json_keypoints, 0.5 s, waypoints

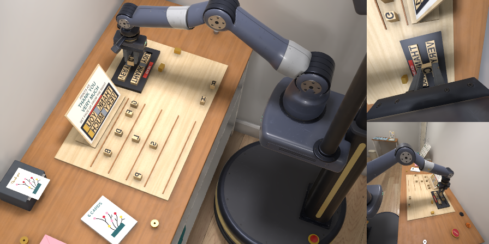R 701 31 87, 0 0 -100, 99 13 0, 24. Base. Camera 114 1168 1617, 17 -52 -84, -93 -36 4
{"arm": {"points": [700.7, 30.8, 207.4, 678.6, 28.4, 87.4, 722.6, 34.0, 87.4]}, "base": [0.0, 0.0, 0.000]}

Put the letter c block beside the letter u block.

{"arm": {"points": [723.9, -38.3, 192.8, 706.4, -39.3, 72.8, 741.7, -37.5, 72.9]}, "base": [0.0, -0.1, 0.000]}
